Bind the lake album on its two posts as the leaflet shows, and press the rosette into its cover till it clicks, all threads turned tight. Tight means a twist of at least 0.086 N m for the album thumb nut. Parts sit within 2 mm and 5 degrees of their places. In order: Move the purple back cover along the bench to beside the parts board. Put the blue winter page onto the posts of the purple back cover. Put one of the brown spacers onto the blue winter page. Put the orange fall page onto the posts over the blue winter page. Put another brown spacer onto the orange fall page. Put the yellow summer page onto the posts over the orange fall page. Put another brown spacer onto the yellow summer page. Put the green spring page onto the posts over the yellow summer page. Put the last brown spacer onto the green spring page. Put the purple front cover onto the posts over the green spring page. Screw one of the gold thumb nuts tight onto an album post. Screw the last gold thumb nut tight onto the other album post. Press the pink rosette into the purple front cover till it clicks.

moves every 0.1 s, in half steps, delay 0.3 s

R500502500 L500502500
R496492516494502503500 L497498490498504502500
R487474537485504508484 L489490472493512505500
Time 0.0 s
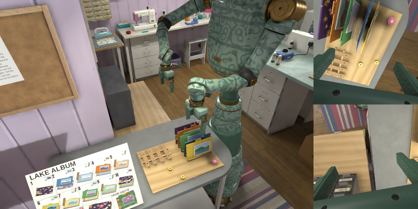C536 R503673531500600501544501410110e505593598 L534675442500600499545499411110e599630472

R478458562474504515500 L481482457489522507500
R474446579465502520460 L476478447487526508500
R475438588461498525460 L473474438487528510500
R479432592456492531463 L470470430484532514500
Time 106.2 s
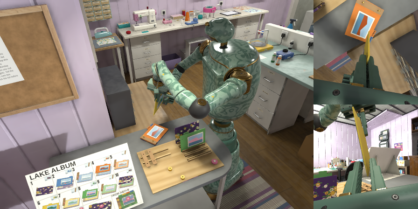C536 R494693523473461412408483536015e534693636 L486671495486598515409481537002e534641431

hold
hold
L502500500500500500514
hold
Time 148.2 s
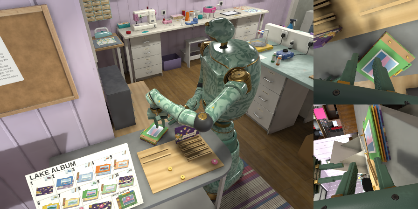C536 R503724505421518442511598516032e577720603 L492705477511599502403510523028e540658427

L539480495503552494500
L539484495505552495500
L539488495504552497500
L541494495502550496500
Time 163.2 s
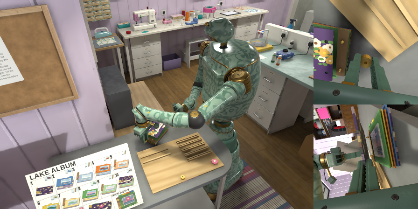C536 R499720505421516441509599515003e568719605 L464722466501600500444501417019e531663440

hold
hold
R497502494 L500500500500498500500
R491504489
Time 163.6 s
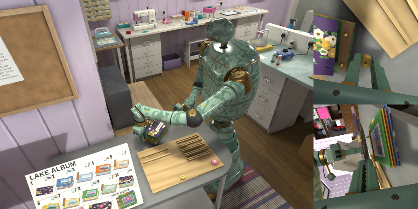C536 R499720505421516441509599515003e568719605 L463722468500600500445500416019e530663441

R488504484
R488504482 L502502500
R490504483500502500500
R492506487
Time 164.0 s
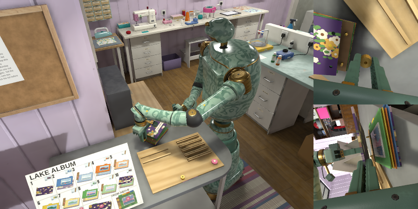C536 R498721503421516441509599515003e567719603 L463722468500600500446500416019e530663442

R495506491
R498506498 L500502500
R500506500
R502508502
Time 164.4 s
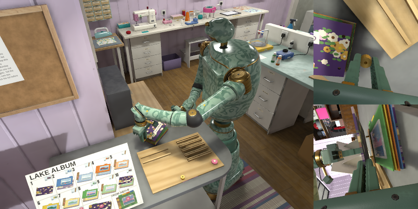C536 R496721500420516442509599515003e566718599 L463722468500600500446500416019e530663441

R502510500
R500510500
R500510500
R502508500
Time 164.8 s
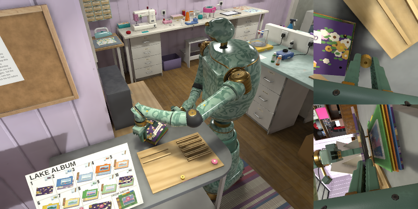C536 R496723500420516442509599514003e566719599 L463722468500600500446500416019e530663441

R502506500
hold
hold
hold
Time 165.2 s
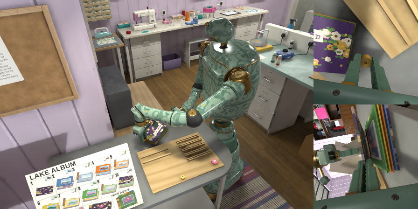C536 R496724500420516442509599514003e567719599 L463722468500600500446500416019e530663441

R500502500500500500510
hold
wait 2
R502502500500500500513
hold
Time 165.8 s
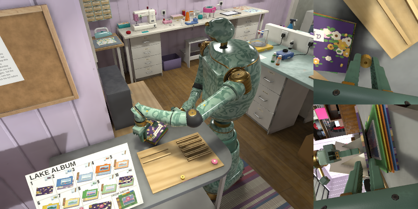C536 R496724500420516442509599514013e567719599 L463722468500600500446500416019e530663441

hold
R507502505
R515502510
R522500517
R524498519
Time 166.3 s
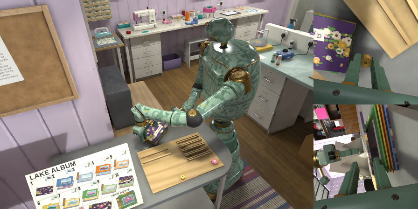C536 R496724500420516442509599514026e567719600 L463722468500600500446500416019e530663441

R526496517
R522496515
R515498510
hold
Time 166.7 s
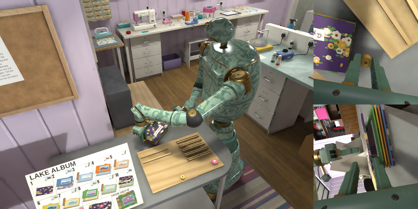C536 R500724504420516442509599514026e571719604 L463722468500600500446500416019e530663441

hold
R500502500
hold
hold
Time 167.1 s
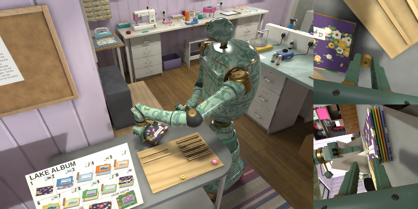C536 R503723505420516442509599514026e572719605 L463722468500600500446500416019e530663441

R499504488505498491494 L498504514
R497508475511496479483 L494506530
R498508464518492470500 L491508543
R501512460521490464491 L488508551
R503516462520492466500 L487510553
R502522468518492470500e467490456 L490510547
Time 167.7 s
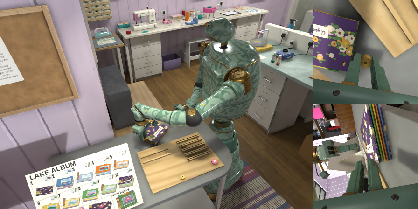C536 R502724502423527442518596520009e568719600 L462723472500600500446500416019e528663445

R501526478513494479500e475490471 L491510537
R499532488508498487500 L495508526
R498532498 L499506512
R498526502
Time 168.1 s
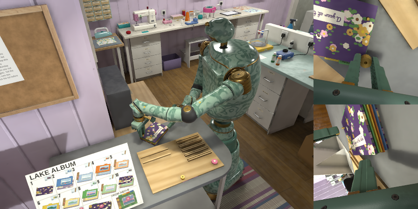C536 R502727494436551443537586535000e562717592 L460725482500600500446500416019e525664453

R496520503
R496512503
hold
hold
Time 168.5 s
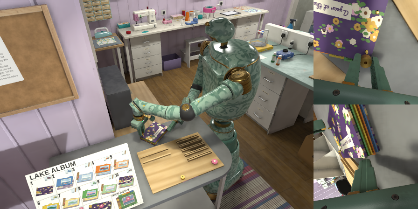C536 R502733494438555444540584537000e561717591 L459726485500600500446500416019e525664455

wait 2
L504502500
L506502499
L509502495
L509504495
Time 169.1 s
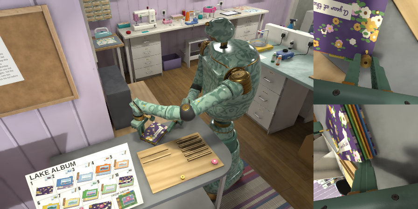C536 R501734494438555444540584537000e561717592 L459726485500600500446500416019e525664454

L506504497
L504504497
L504504497
L504506499
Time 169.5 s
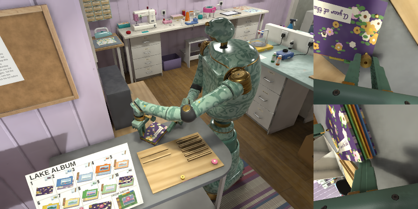C536 R501734494438555444540584537000e561717592 L461726484500600500446500416019e526665452

L502506500
L500506500
L500506500
L502506502
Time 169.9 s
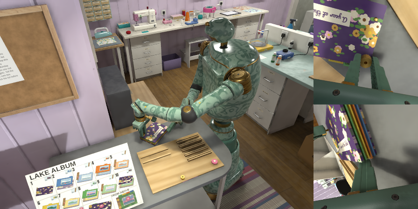C536 R501734494438555444540584537000e561717592 L461727483500600500446500416019e526665452

L502506502
L500504500
hold
hold
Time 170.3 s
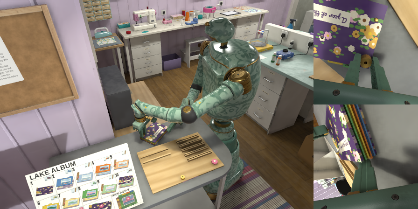C536 R501734494438555444540584537000e561717592 L461728483500600500446500416019e526666452

L500504500500542500500
L500504500500584500500
L500504500500600500500
L500504500500600502500e500500498
L500504500500600502500
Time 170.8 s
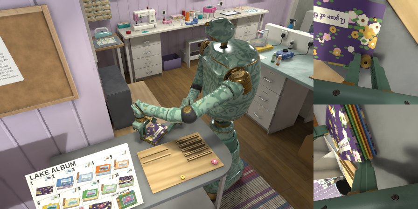C536 R501734494438554444540584537000e561717592 L461728483500600500430500429019e526666452

L500504500500600500500
L500504500500600500500
L500504500502602500500
L500504500502602500500
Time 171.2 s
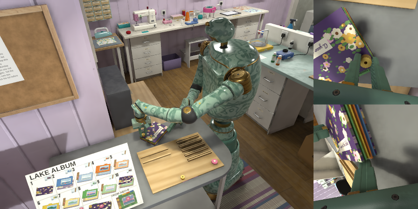C536 R501734494438554444540584537000e561717592 L461728483500600500400500495019e526667453

L502504500500600502500
L502504500500600502500
L502504500500600500500
L500504500500600500500
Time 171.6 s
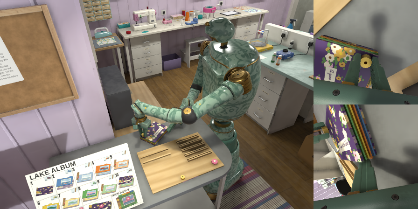C536 R501734494438555444540584537000e561717592 L461728483500600500424500565019e527669453

L500504500502602500500
L502504500502600500500
L502504500500600500500e500498498
L502504500500600500500
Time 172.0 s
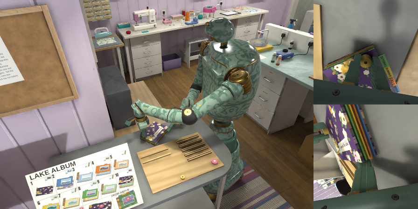C536 R501734494438554444540584537000e561717592 L461728483500600500488500599019e527670454

L500504500500596500500
L500504500500576500500
L500504500502552500500
L500502500500526500500
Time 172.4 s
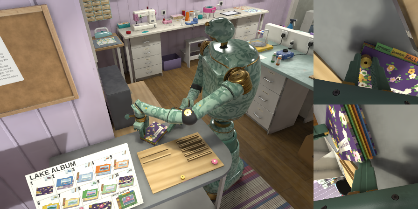C536 R501734494438554444540584537000e561717592 L461728483500600500558500582019e527670454

L500502500500508500500
hold
hold
L500504500500500500510
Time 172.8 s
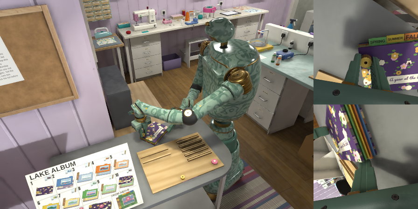C536 R501734494438555444540584537000e561717592 L461728483500600500581500559019e527671454

hold
hold
hold
L502500500500474500500
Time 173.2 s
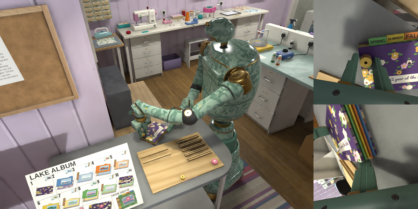C536 R501734494438554444540584537000e561717592 L461728483500600500581500558029e527671454

L502500500500430500500
L500500500500400500500
L500502500500390500500
L500502500500390500500
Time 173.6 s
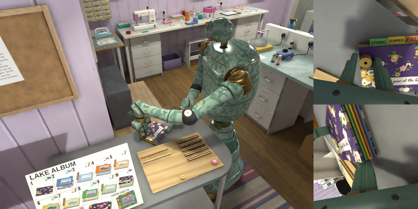C536 R501734494438555444540584537000e561717592 L462728483500600500565500576029e528671454

L502502500498388500500
L502502500498388498500
L500502500500388498500e497488496
L500502500500388500500
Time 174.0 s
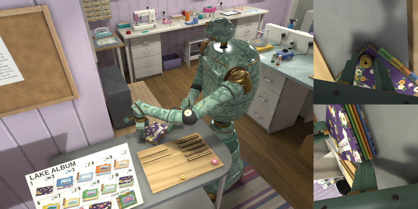C536 R501734494438555444540584537000e561717592 L461728483500600500489500599029e527670454

L500500500500388500500
L502500500500388500500
L502502500500390500500
L500502500500390498500
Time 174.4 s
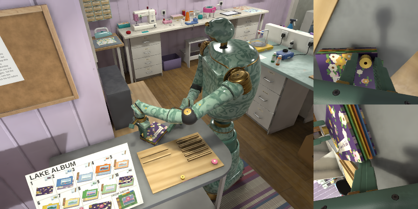C536 R501734494438555444540584537000e561717592 L461728483500600500419500559029e527669453

L500502500500388498500
L500502502498388498500
L502502500498388500500
L502500500500390500500e497486496
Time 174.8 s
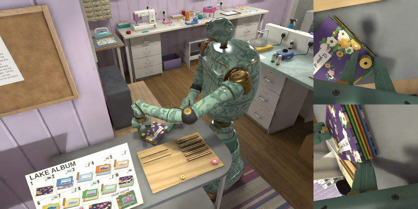C536 R501734494438555444540584537000e561717592 L461728483500600501402500481029e527668452

L500500498500388500500
L500502500500388500500
L500502502500390500500
L500500500500388498500
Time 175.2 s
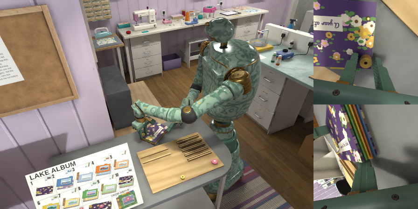C536 R501734494438554444540584537000e561717592 L461728483500600500448500415029e526665452

L502502500500388498500
L502502500500390500500
L500502500500388500500
L500502500500388500500e497484496
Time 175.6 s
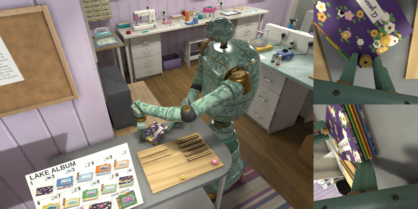C536 R501734494438555444540584537000e561717592 L461728483500600500527500404029e526664452

L502502500500388500500
L502500500500390500500
L500500500500388500500
L500502500500402500500
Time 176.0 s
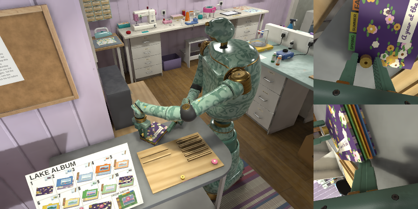C536 R501734494438555444540584537000e561717592 L461728483500600500589500455029e525662451

L500502500500430500500
L502500500500460500500
L502500500500482500500
hold
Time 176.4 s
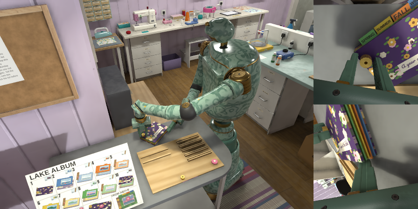C536 R501734494438555444540584537000e561717592 L461728483500600500597500522029e525660451

L500502500
L500502500500502500471
hold
hold
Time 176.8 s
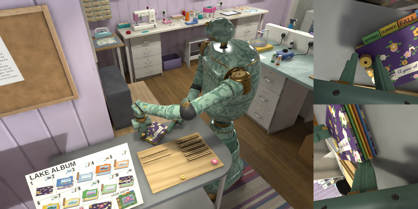C536 R501734494438555444540584537000e561717592 L461728483500600500595500530029e525660451

hold
L500502500500524500500
L500502500500568500500
L500502502500600500500
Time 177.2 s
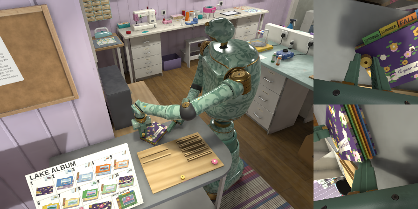C536 R501734494438555444540584537000e561717592 L461728483500600500596500530020e525660451

L502502502500612500500
L502502500500612500500
L502502500500612500500
L500502500502612500500e500502500
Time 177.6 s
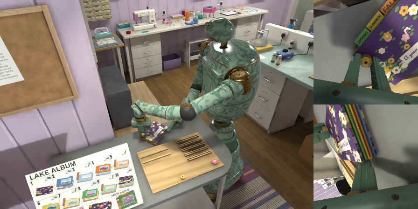C536 R501734494438555444540584537000e561717592 L461728483500600500597500477020e525661451

L500502500502612500500
L502502500500610500500
L502502500500610502500
L500502500502612502500
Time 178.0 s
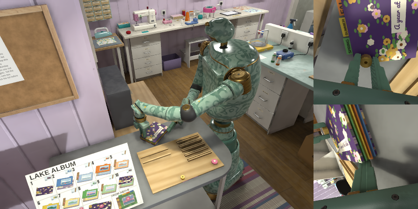C536 R501734494438555444540584537000e561717592 L461728483500600500549500413020e525663452

L500502500500612500500
L502502500500612500500
L502502500500612500500
L500502500500612500500
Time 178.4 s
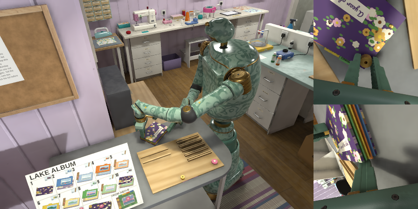C536 R501734494438555444540584537000e561717592 L461728483500600500459500409020e526666452

L500502502502610500500
L500502500502610500500e500500500
L500502500500612500500
L500502500500612502500
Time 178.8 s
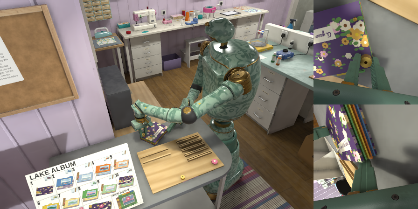C536 R501734494438554444540584537000e561717592 L461728483500600500405500468020e527668453

L500502500502612502500
L500502500502612500500
L500502500500610500500
L500502500500612502500
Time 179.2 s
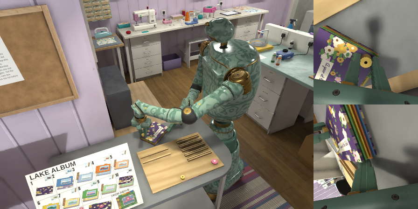C536 R501734494438555444540584537000e561717592 L461728483500600500412500548020e527669453

L500502502502612502500
L500502502502610502500
L500502502502612500500
L502502502502612500500e500498498
